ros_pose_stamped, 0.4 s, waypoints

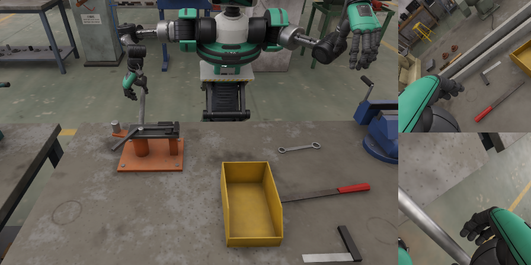R 255 -423 102, -31 35 -88, 15 -90 -42, 44, tips 15 19 124, 21 77 125, 4 79 125, -12 78 122, -27 79 109. L 572 264 414, 0 -1 -100, -100 0 0, 96, tips 15 12 123, 21 -106 124, 4 -106 125, -13 -107 122, -28 -104 102. Camera 1269 -169 707, -77 1 -64, 1 100 0
right_pose: {position: {x: 0.2551, y: -0.4230, z: 0.1017}, orientation: {x: -0.964, y: -0.108, z: 0.140, w: 0.200}}
right_gripper: {position: 0.0439}
right_thumb: {thumb_x: 0.0153, thumb_y: 0.0189, thumb_z: 0.1239}
right_index: {index_x: 0.0209, index_y: 0.0767, index_z: 0.1252}
right_middle: {middle_x: 0.0042, middle_y: 0.0789, middle_z: 0.1251}
right_ring: {ring_x: -0.0124, ring_y: 0.0778, ring_z: 0.1216}
right_little: {little_x: -0.0274, little_y: 0.0788, little_z: 0.1091}
left_pose: {position: {x: 0.5721, y: 0.2635, z: 0.4139}, orientation: {x: 0.708, y: -0.706, z: 0.002, w: 0.001}}
left_gripper: {position: 0.0960}
left_thumb: {thumb_x: 0.0151, thumb_y: 0.0120, thumb_z: 0.1231}
left_index: {index_x: 0.0211, index_y: -0.1057, index_z: 0.1242}
left_middle: {middle_x: 0.0040, middle_y: -0.1062, middle_z: 0.1253}
left_ring: {ring_x: -0.0125, ring_y: -0.1069, ring_z: 0.1215}
left_little: {little_x: -0.0281, little_y: -0.1044, little_z: 0.1022}

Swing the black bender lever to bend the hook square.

right_pose: {position: {x: 0.2322, y: -0.4003, z: 0.0441}, orientation: {x: -0.963, y: -0.114, z: 0.141, w: 0.201}}
right_gripper: {position: 0.0428}
right_thumb: {thumb_x: 0.0147, thumb_y: 0.0174, thumb_z: 0.1248}
right_index: {index_x: 0.0209, index_y: 0.0760, index_z: 0.1255}
right_middle: {middle_x: 0.0043, middle_y: 0.0763, middle_z: 0.1249}
right_ring: {ring_x: -0.0124, ring_y: 0.0771, ring_z: 0.1216}
right_little: {little_x: -0.0274, little_y: 0.0783, little_z: 0.1091}
left_pose: {position: {x: 0.5728, y: 0.2637, z: 0.4137}, orientation: {x: 0.708, y: -0.706, z: 0.002, w: 0.001}}
